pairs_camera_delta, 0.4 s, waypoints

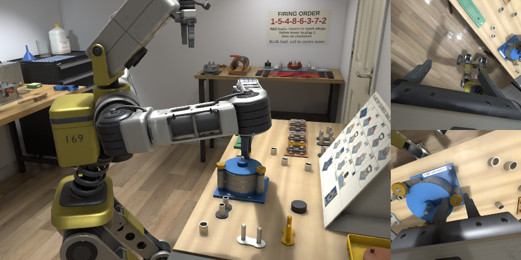R 163 70 1084, 3 94 35, 35 -33 87, 36. L -29 -337 1307, 3 94 35, 24 33 -91, 110. Base. Camera 1366, -3 -94 -35

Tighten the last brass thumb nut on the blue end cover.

R: position x=+0 y=+0 z=+0 rotation rx=-1.4 ry=-50.5 rz=-18.7 | L: position x=+0 y=+0 z=+0 | base forward=+0 left=+0 turn_left=+0.0
